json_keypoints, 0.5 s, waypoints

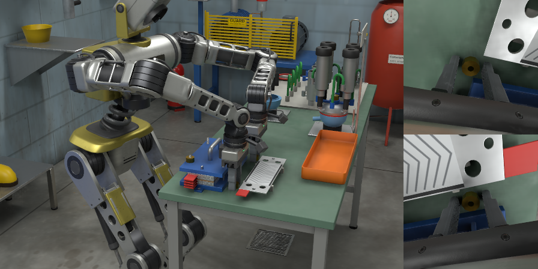R 447 -31 -2, 0 0 -100, 28 -96 0, 35. L 388 174 -1, 0 0 -100, 28 -96 0, 36. Base. Camera 1244 -1231 708, -57 74 -36, 80 61 0
{"right": {"points": [447.0, -30.9, 118.2, 439.0, -4.8, -1.9, 454.6, -57.9, -1.7]}, "left": {"points": [387.8, 173.4, 119.1, 395.5, 146.8, -1.0, 379.6, 200.3, -0.9]}, "base": [0.0, 0.0, 0.000]}

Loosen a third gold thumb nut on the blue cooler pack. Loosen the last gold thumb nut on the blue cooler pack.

{"right": {"points": [446.9, -30.8, 139.6, 438.9, -4.5, 19.4, 454.7, -58.1, 19.7]}, "left": {"points": [387.6, 173.6, 140.4, 395.7, 146.8, 20.4, 379.4, 200.3, 20.4]}}
